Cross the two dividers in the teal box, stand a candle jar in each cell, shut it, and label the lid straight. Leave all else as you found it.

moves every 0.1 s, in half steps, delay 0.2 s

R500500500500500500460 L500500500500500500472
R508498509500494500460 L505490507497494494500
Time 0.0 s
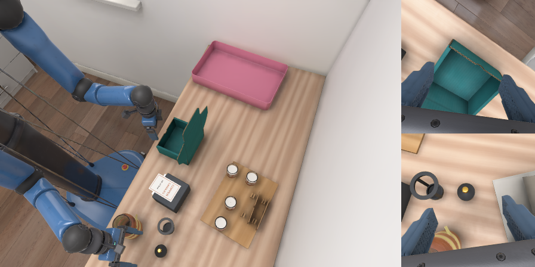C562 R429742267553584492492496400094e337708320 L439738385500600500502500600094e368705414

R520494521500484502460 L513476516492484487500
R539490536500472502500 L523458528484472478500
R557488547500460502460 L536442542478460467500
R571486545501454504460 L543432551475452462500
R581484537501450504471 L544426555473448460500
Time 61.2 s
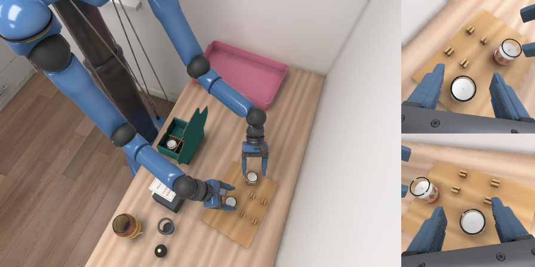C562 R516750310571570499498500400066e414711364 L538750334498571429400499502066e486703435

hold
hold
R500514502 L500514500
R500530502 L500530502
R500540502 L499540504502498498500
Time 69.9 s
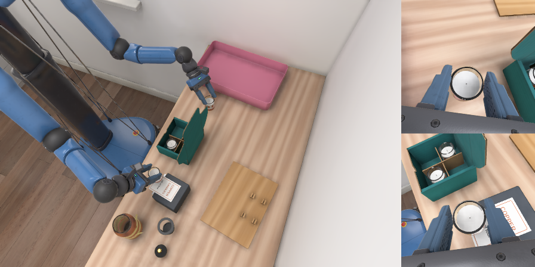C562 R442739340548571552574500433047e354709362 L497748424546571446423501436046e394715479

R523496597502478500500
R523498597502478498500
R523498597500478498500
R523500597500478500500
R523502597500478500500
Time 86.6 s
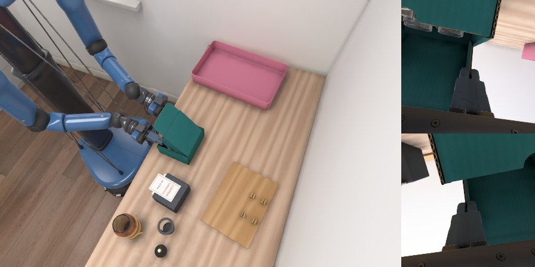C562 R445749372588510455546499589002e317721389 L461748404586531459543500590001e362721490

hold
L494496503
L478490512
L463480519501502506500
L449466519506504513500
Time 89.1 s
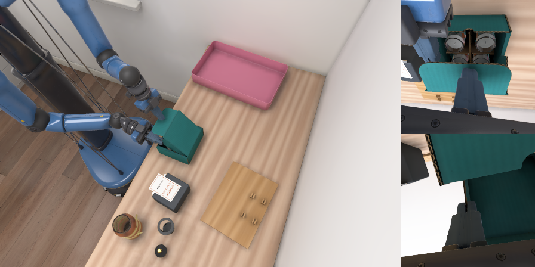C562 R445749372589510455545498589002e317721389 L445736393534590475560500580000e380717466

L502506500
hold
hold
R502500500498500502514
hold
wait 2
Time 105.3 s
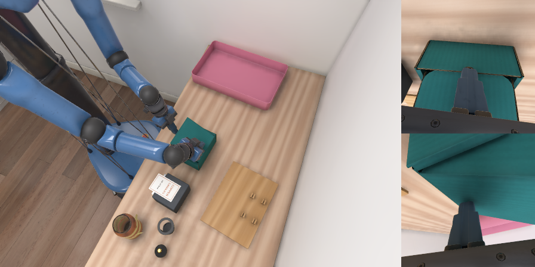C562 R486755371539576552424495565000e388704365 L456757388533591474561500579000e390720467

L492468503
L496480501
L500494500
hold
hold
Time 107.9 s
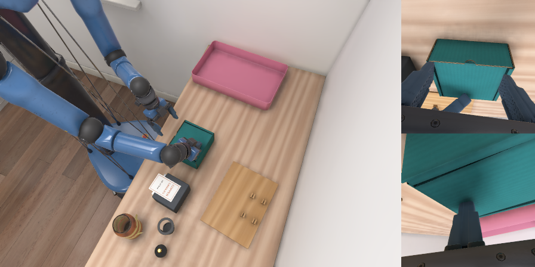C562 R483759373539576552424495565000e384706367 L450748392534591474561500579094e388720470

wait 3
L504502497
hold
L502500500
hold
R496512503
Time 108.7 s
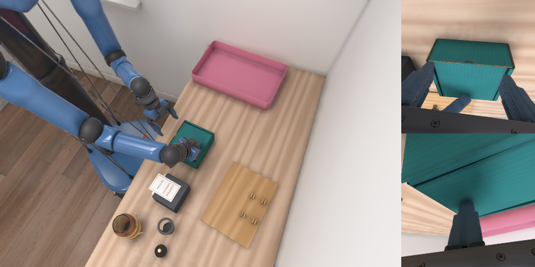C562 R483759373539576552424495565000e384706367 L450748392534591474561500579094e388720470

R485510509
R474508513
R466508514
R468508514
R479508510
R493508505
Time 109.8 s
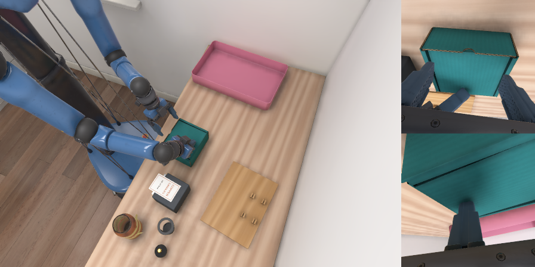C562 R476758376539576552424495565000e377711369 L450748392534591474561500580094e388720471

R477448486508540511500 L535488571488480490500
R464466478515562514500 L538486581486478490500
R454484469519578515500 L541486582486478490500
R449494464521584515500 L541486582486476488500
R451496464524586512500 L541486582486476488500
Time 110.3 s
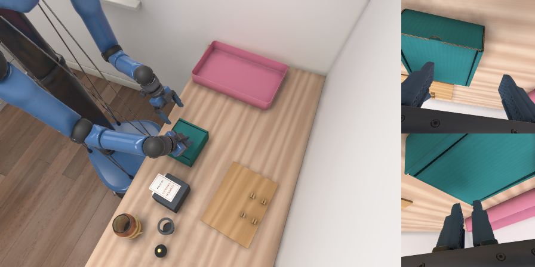C562 R470748372549577541454483587031e364716373 L459746410545585472546505589094e379721482

R451494464530586507500 L543486582488476488500
R451494466533584500500 L543486582488476488500
R451494466534584496500 L540486578488478490500
R449492464533582492500 L535488573488480492500
R449492464534582488500 L526490554490484492500
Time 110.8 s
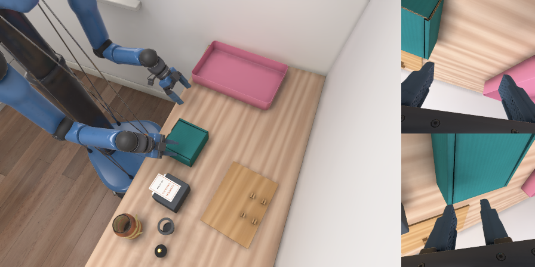C562 R456746361567573513531457584036e341721380 L471742433560575473526514596094e368720487

R449494464536580486500 L516494536495490495500
R449494464537580479500 L509498517
R449492464538578475500 L505500503500498498500
R449492466538574471500
R452494470534568472500
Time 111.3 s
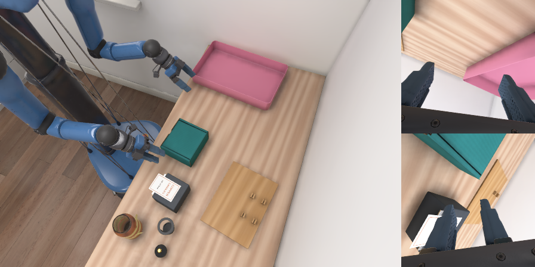C562 R442744351574564480567429522036e321719386 L476740444566571475517518597094e365719486

R463494476526552477500
R475496484517534483500
R488498492508518490500
hold
hold
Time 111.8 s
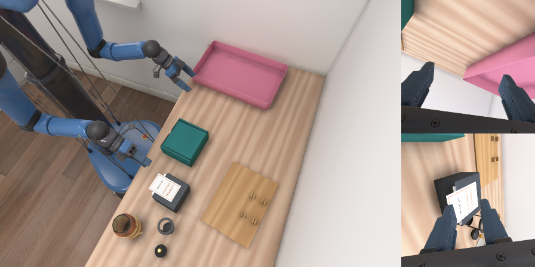C562 R432742345572556459549417473036e312717388 L476740444566570475517518597094e365719486

hold
R500500500
hold
L498498500
R500502498
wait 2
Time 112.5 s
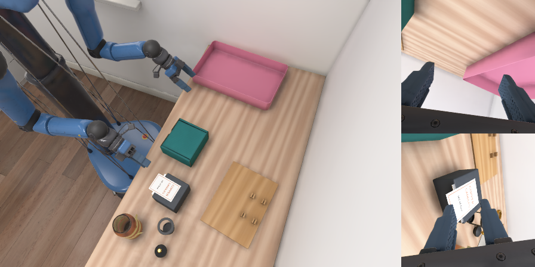C562 R432742344572556459548417472036e312717388 L476740444566570475517518597094e365719486

hold
R498518490
R496538478500502502500
R496556468
R500564464500502500500
R512548465
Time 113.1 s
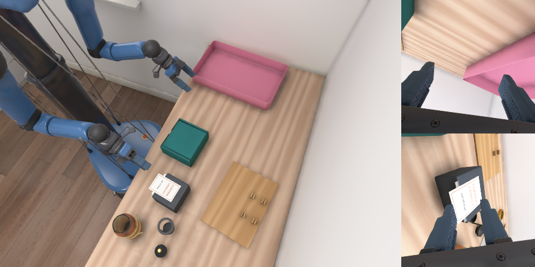C562 R431748341571556458549417472036e313717389 L476740444566570475517518597094e365719486

R525524469500502500500
R530508476
R529502483
R516500489
hold
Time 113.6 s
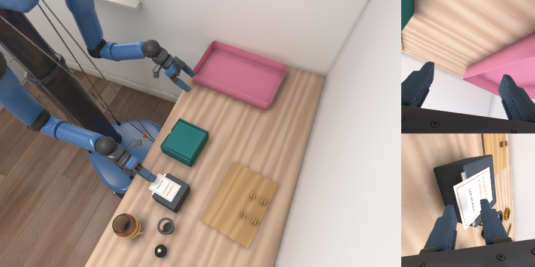C562 R437758333571556457548417471036e322719388 L476740444566570475517518597094e365719486

hold
R500498502500500500464
hold
R500500500
hold
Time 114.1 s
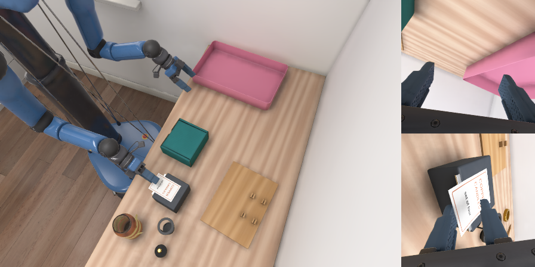C562 R438757332571556457548417471036e323719387 L476740444566570475517518597094e365719486

hold
hold
hold
hold
hold
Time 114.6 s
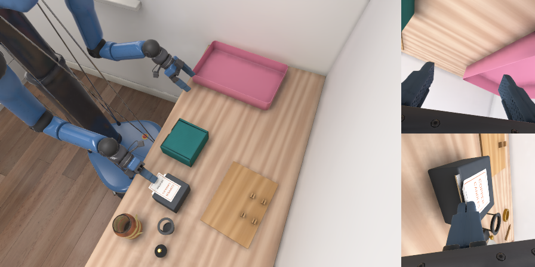C562 R438757332571556457548417471000e322719388 L476740444566570475517518597094e364719486

L500500500
hold
hold
hold
R498488500 L502500500500500502500
R492468503 L502500502
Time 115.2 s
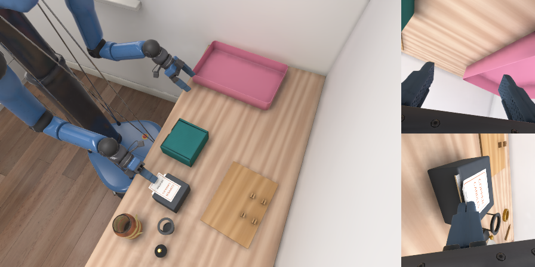C562 R438757332571556457548417471000e322719388 L476740444566570475517518597094e364719486

R485448509 L502500502
R480434514
R483430517
R490438524
R510460547
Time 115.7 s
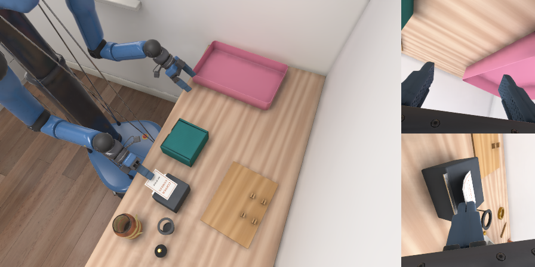C562 R434744334571556457548417471000e319719389 L476740445566571475517518597094e365719486

R530482570
R541494582
R541498586500498502500
R542500588
R540500588
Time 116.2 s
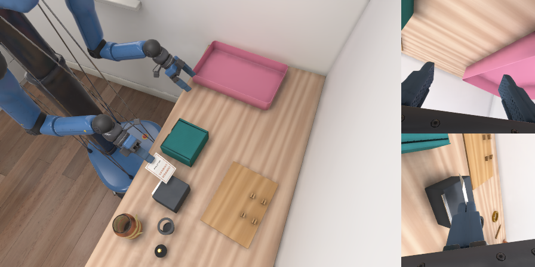C562 R440737351571556457549417471000e321719382 L476740445566571475517518597094e365719486

R539500587
R541500584
R539500583502498502500
R536500577
R526500558
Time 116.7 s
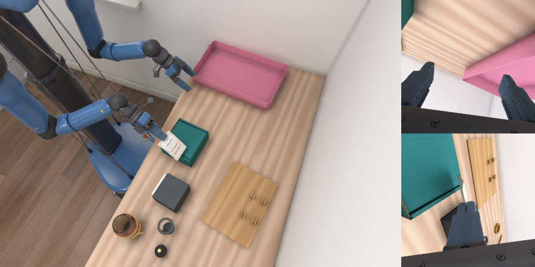C562 R451737376570557458549418471000e336721381 L476740445566571475517518597094e365719486

R516500536
R507500517
hold
hold
hold
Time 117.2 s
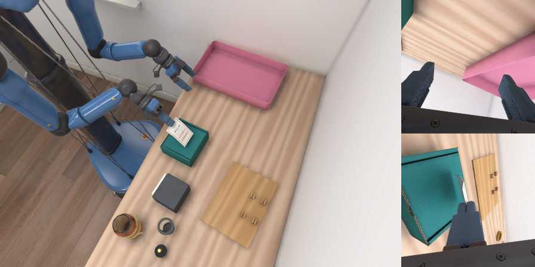C562 R456737387570558458550418471000e342721383 L476740445566571475517518597094e365719486

hold
R517508491
R532518484
R528524485
R517526491
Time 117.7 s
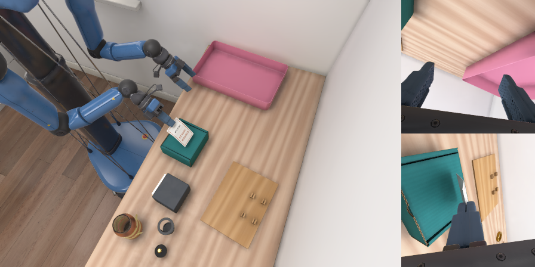C562 R459738386570558458550418471000e344721384 L476740445566571475517518597094e365719486

R502524500
R489524506
R483524509
R483524509
R487526508
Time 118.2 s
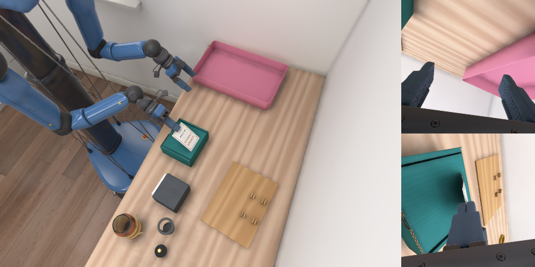C562 R460745385570558459550418471000e344721384 L476740445566571475517518597094e365719486

R489526506
R491528506
R493528505
R494528503
R496524503500500500510
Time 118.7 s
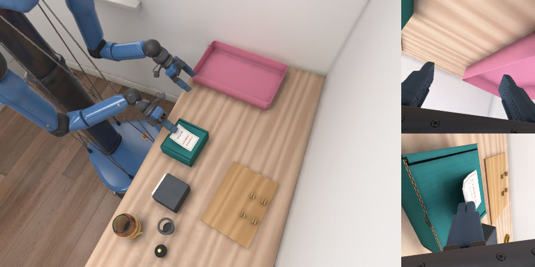C562 R457753387570558458550418471000e341721383 L476740445566571475517518597094e365719486

R498514500
hold
hold
hold
hold
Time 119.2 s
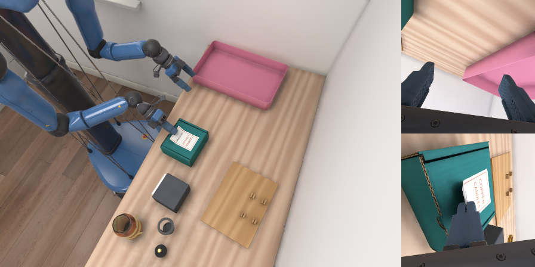C562 R457757387571558459550418471010e341721383 L476740445566571475517518597094e365719486

hold
hold
R498498500
R491492506
R480484512
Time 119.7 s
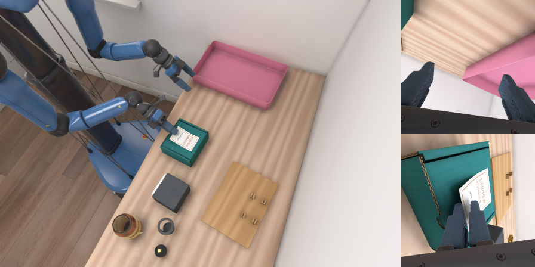C562 R457757387570558458550418471010e341721383 L476740445566571475517518597094e365719486

R476474514
R478470514
R487470508
R496474503
R500484500
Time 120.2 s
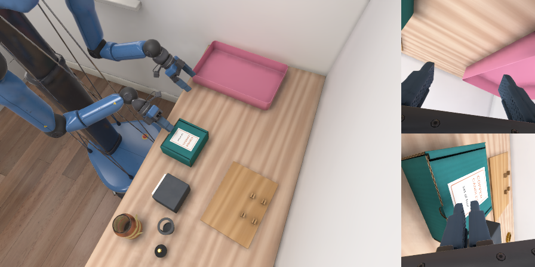C562 R452751390571558459550418471010e337721382 L476740445566571475517518597094e365719486

hold
hold
hold
R516500489502500502490
R537502479503500504500
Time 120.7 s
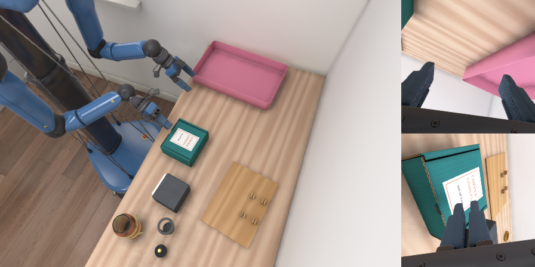C562 R451748390570558459550418471010e338721382 L476740445566571475517518597094e365719486

R555504468505500507500
R570506459506500509500
R574514457505500507500
R568526460503500504500
R553534468
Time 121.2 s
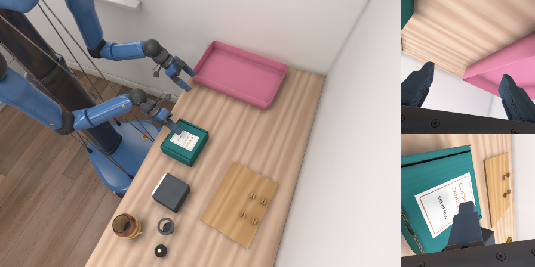C562 R467750381567564461555423468000e351720385 L476740445566571475517518597094e365719486

R537536477
R516534489
R504528497
R498516502
R496506503
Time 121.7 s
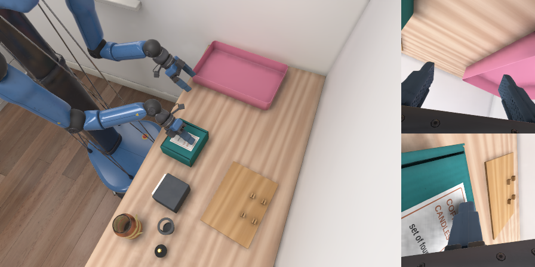C562 R476759376567564461555423468000e358718385 L476740445566571475517518597094e365719486

R491494506
R484482511
R469484520
R456498526
R467514520
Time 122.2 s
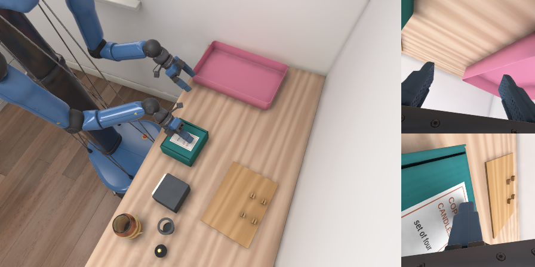C562 R472757378566564461555423468000e355719385 L476740445566571475517518597094e365719486

R487522506
R498518500
R500506500
R494492503
R483480509
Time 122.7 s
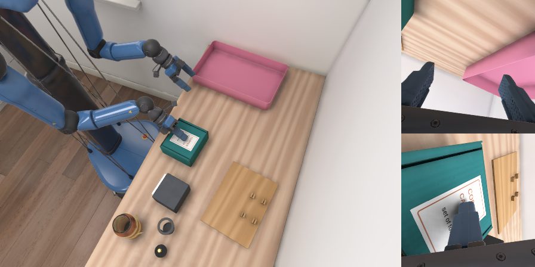C562 R468759381567563461554423468000e351720385 L476740445566571475517518597094e365719486

R469484520
R456498526
R467514518
R487524506
R500518502
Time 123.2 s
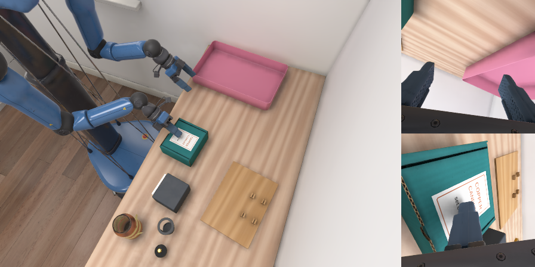C562 R460758385566564461555423468000e345720384 L476740445566571475517518597094e365719486

R502504502
R498488502
R494466503500500502540
R483440509500500502540
R471424517502500500540
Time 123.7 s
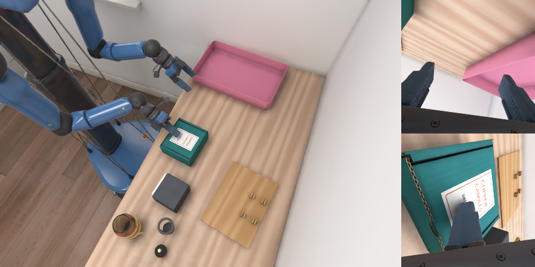C562 R459756386566564461555423468000e344721384 L476740445566571475517518597094e365719486

R461420523500500500540
R457428524500500500540
R467446520500500500540
R480466514500500500540
R491482506500500500540
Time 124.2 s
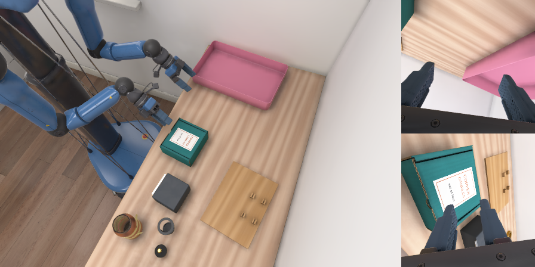C562 R449737392566564462555423467049e340721383 L476740445566571475517518597094e365719486

R496494501500500500530
hold
R500500500
hold
hold
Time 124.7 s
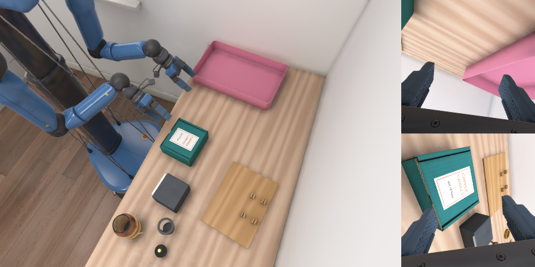C562 R448735392566564462555423467094e340721383 L476740445566571475517518597094e365719486

hold
hold
hold
hold
hold
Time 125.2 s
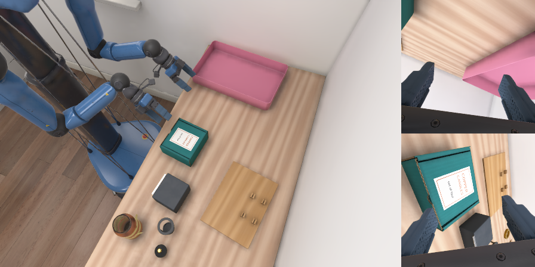C562 R448735392566564462555423467094e340721383 L476740445566571475517518597094e365719486

hold
hold
hold
hold
hold
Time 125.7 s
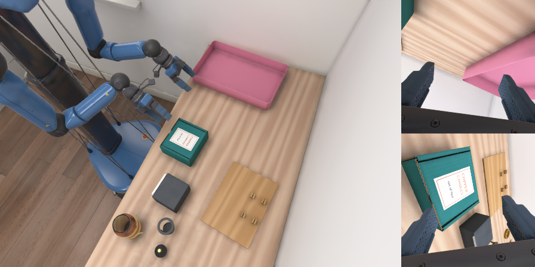C562 R448735392566564462555423467094e340721383 L476740445566571475517518597094e365719486

done
